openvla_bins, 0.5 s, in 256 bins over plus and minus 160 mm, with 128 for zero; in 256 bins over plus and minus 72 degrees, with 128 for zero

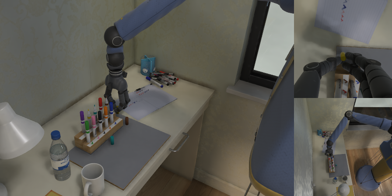R -145 42 1460, -3 83 55, 85 32 -43, 4, tips 0 -15 176, 15 14 179, -15 8 177. Base. Camera 922, 3 -83 -56

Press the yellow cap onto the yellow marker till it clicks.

129 117 121 128 128 128 0 128 128 128 128 128 128 128 128 128 128 128 128
